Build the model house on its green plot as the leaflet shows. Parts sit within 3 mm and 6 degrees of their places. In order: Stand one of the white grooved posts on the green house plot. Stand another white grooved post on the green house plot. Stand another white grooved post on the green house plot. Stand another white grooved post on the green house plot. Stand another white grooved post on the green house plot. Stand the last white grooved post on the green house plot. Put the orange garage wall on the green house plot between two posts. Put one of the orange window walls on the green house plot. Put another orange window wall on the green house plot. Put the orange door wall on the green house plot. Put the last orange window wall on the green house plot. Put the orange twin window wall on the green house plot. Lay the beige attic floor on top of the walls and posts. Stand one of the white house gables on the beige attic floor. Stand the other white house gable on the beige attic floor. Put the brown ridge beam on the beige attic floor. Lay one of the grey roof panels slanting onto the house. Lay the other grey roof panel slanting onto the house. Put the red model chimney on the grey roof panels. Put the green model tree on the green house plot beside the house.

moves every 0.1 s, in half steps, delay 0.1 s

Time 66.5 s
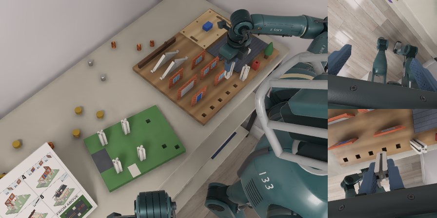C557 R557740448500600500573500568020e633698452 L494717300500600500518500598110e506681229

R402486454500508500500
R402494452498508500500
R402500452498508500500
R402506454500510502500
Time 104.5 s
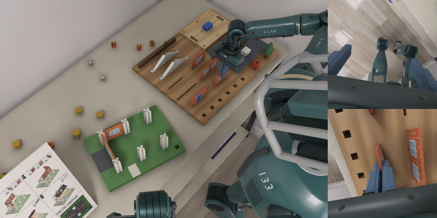C557 R556766460488598487429501570003e632690453 L494717300500600500518500598110e506681229

R500466500e509508493
R498440498
R492422495500502500500
R475410486
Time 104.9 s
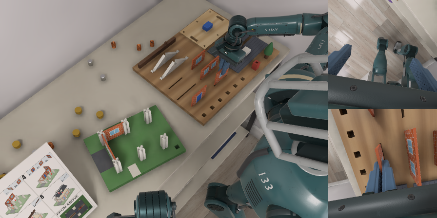C557 R556759460488598487429501570003e634691451 L494717300500600500518500598110e506681229

R456410474500504498500
R436426459500506498500
R422446450500508498500
R411462443500508500500
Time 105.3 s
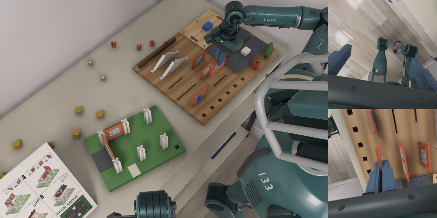C557 R546740454489599488431501573003e624691458 L494717300500600500518500598110e506681229

R407472439500510500500
R407478439502510498500
R407482439502508498500
R407484439500508500500
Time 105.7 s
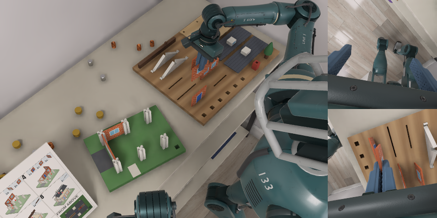C557 R530735443489599490436501576003e608692465 L494717301500600500518500598110e506681229

R407488441500510500500e380506510
R407490441500510500500e378498500 Le502496498
R407494439502508498500
R407496439502508498500
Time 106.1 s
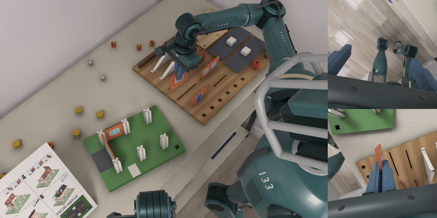C557 R510732431490599491441502580003e582693467 L494716301500600500518500598110e506681229

R407500439502508500500
R407504439502508500500
R409508441502508500500
R415524445500508500500
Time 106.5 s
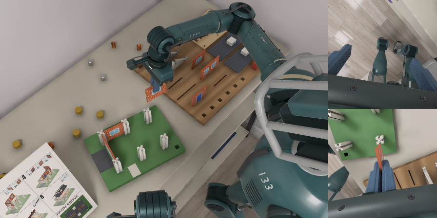C557 R491732418491599493446501584003e557693461 L494716301500600500518500598110e506681229

R428538454500508500500
R453544470
R479538486
R494524498
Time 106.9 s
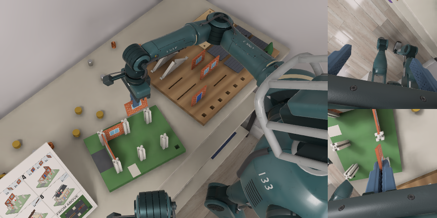C557 R476738408492599494450501587003e542695453 L494717300500600500518500598110e506681229

hold
hold
hold
R500504502500502500500
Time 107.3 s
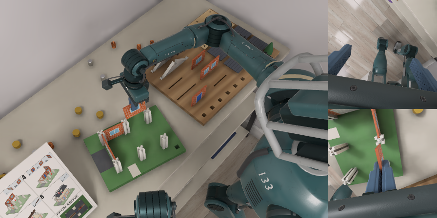C557 R475742408491599494450501587003e541696453 L494717300500600500518500598110e506681229

R500506502
R500508502
R500506500
R500508500
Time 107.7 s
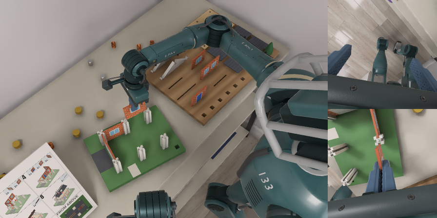C557 R475743408491599494451501587003e542697453 L494717300500600500518500598110e506681229

R500508500
R498506498
R498506498
R498506498
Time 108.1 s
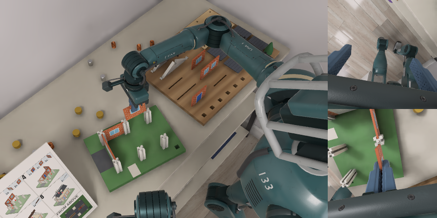C557 R475744408491599494451501587003e541698452 L494717300500600500518500598110e506681229

R500508500
R504510502497500506500
R506510503495500510500
R504506504495500508500
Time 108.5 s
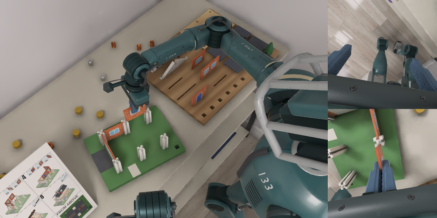C557 R475746408489599492451501587003e542698453 L494717300500600500518500598110e506681229

R500502500498500504500
R500500500
hold
R500502500
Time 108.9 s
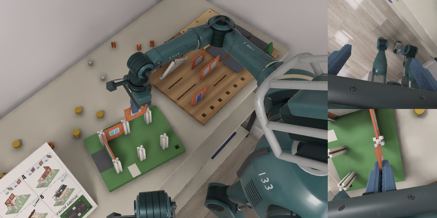C557 R475746408486599491451501587003e545699455 L494717300500600500518500598110e506681229

R500512500
R500524500
R502538500
R502548500
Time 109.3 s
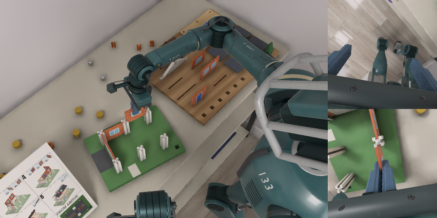C557 R475750408486599491451501587003e545700455 L494717300500600500518500598110e506681229

R500554500e500514498
R500550500
R500538500
R500524500
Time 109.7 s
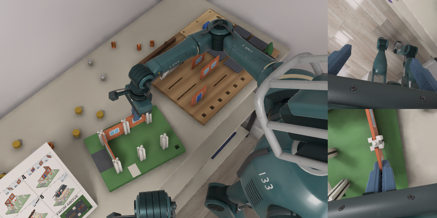C557 R475760408486599491451501587003e545703455 L494717301500600500518500598110e506681229

R500512500
R500506500500500500515
hold
hold
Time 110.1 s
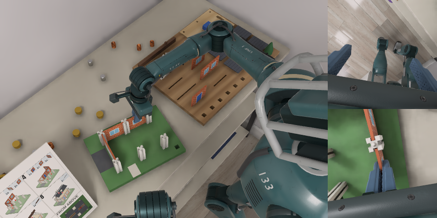C557 R475763408486599491451501587007e546705454 L494717300500600500518500598110e506681229

hold
R500496500
R500484500
R502466500
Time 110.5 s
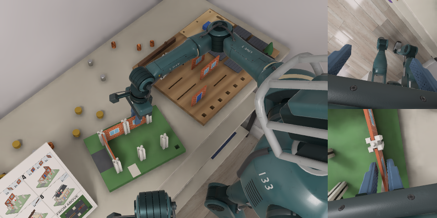C557 R475762408486599491451501587018e545705454 L494717300500600500518500598110e506681229

R515440507500498500500
R533424515500494500503
R561438531500490500500
R584466541500488500500
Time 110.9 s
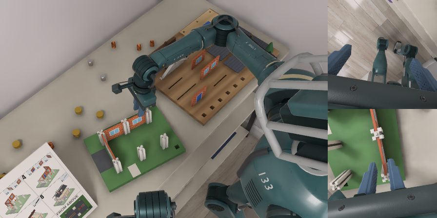C557 R480750411485598491448501586021e548701457 L494717300500600500518500598110e506681229

R598490548500488500500
R600502548500486498500
R600508548500486498500
R600512550500486500500
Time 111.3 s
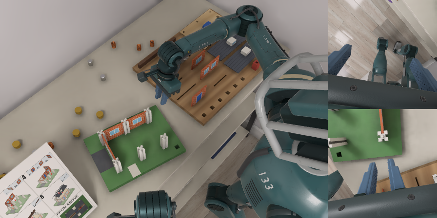C557 R500748420487599489440500580021e568698465 L494717301500600500518500598110e506681229

R602516550500486500500
R600520548500488498500
R596524546500488498500
R588526543500488498500
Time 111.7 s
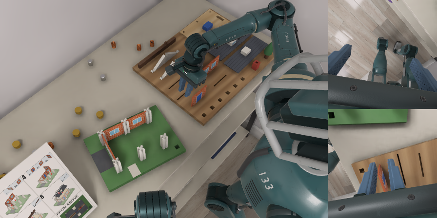C557 R524752432488598488432501574021e600693466 L494717300500600500518500598110e506681229

R565526533500490500500
R538524519500494500500
R517516509
hold
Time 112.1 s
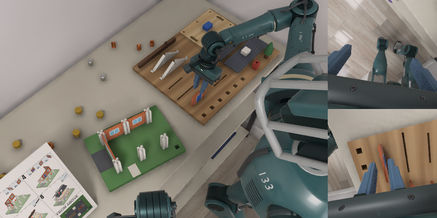C557 R533756436488598487429501570021e611689464 L494717300500600500518500598110e506681229

hold
hold
R498512500
R498526502
R500540502500500498500
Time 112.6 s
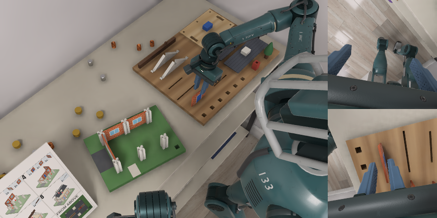C557 R533758437488598487429501570021e610690464 L494717300500600500518500598110e506681229

R502546500
R500536498
R500518500
R500506500
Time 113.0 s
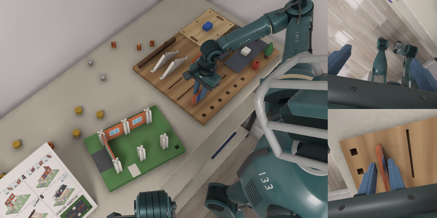C557 R533766437489599487429501570021e608690465 L494717301500600500518500598110e506681229

hold
hold
R500500500502500500479
hold
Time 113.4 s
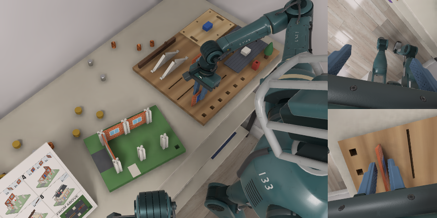C557 R533766437489599487429501570021e608690465 L494717301500600500518500598110e506681229

hold
hold
hold
hold
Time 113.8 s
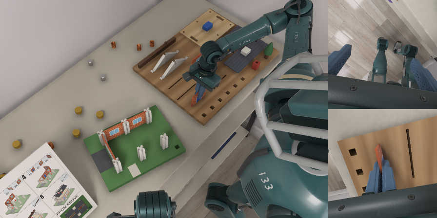C557 R533766437489599488429501570003e607690465 L494717301500600500518500598110e506681229

R500496500
R500484500
R498468498e508504499
R487450487500502500500e502508502
R474440474500504500500
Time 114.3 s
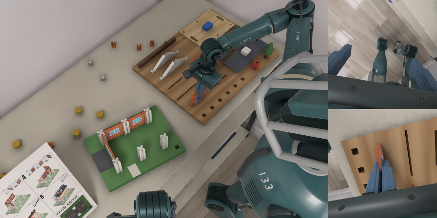C557 R533762436489599488429501570003e608690464 L494716300500600500518500598110e506681229

R454444454500506498500
R439452437500508498500
R430460427500508498500
R428462426500508500500
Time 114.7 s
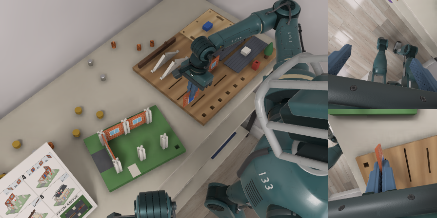C557 R523751426489599489432501573003e598693467 L494717301500600500518500598110e506681229

R428464426500508500500
R430466425502510500500
R430470424502510498500e380500478
R428470424500508498500e381490466
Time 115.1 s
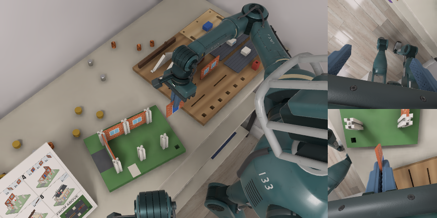C557 R508743411489599491437501578003e572697466 L494717301500600500518500598110e506681229

R428472424500508498500e386492455
R428476424502508500500e391494447
R428480424502508500500
R428482424500508500500
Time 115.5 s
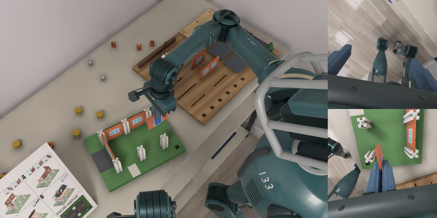C557 R493738395491599492442501581003e548695457 L494716301500600500518500598110e506680229

R428482424500510500500
R428488424502510500500
R430504427502508500500
R439522437500508500500
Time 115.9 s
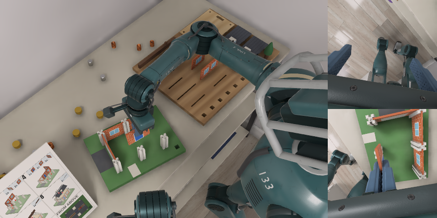C557 R476735377491599494448501585003e526693438 L494717300500600500518500598110e506680229

R461532459
R483534483500502500500
R496522496
hold
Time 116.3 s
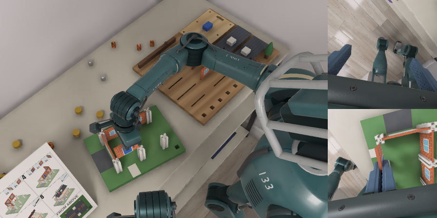C557 R470741371492599494450501587003e522696432 L494717301500600500518500598110e506680229

hold
hold
R502504502
R502508502
R500510502
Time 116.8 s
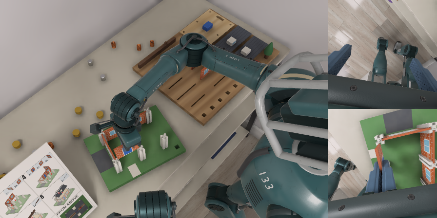C557 R471742371492599494450501587003e522696432 L494717301500600500518500598110e506680229

R500508502
R500508500
R500506500
R498506498
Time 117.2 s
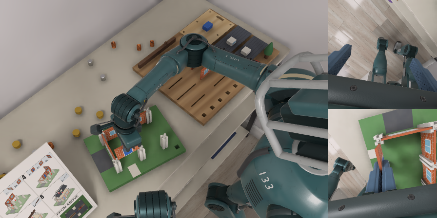C557 R471744371492599494450501587003e522697432 L494717301500600500518500598110e506680229

R496506498
R498506498
R500506500
R502508502497500506500
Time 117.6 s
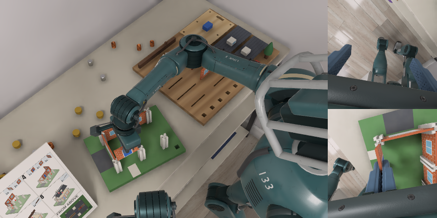C557 R470745371492599494450501587003e522697432 L494717300500600500518500598110e506680229

R506510503493502513500
hold
hold
R500500498
